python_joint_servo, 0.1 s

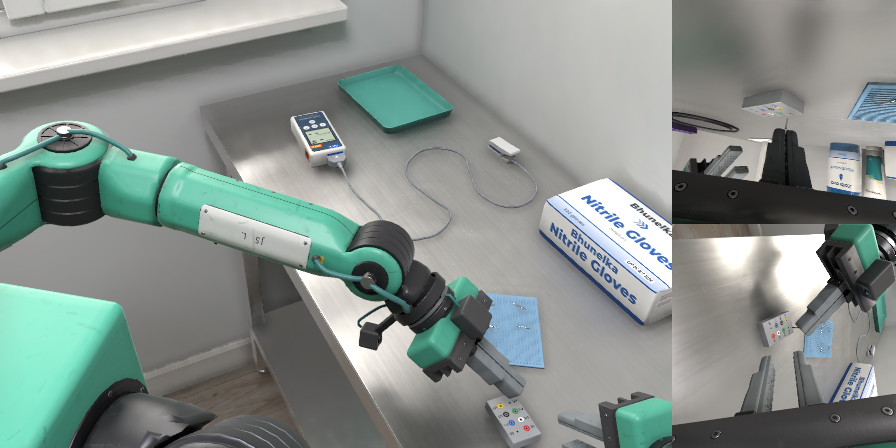R joints -48 39 70 127 -74 79 -129, 307 -515 76, 62 47 -62, 57 28 78, 20. L joints 84 -22 -99 72 -79 29 163, 378 -453 47, -19 -78 -59, 97 -24 0, 1. Torso joints 524. Camera -127 -374 696, 74 18 -65, 22 -98 -1
right.servo_j([-0.846, 0.675, 1.223, 2.218, -1.284, 1.380, -2.250])
right.gripper.move(0.020)
left.servo_j([1.474, -0.392, -1.727, 1.262, -1.381, 0.510, 2.846])
left.gripper.move(0.001)
torso.move(0.524)

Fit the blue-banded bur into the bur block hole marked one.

left.servo_j([1.468, -0.388, -1.731, 1.264, -1.385, 0.501, 2.843])
left.gripper.move(0.004)
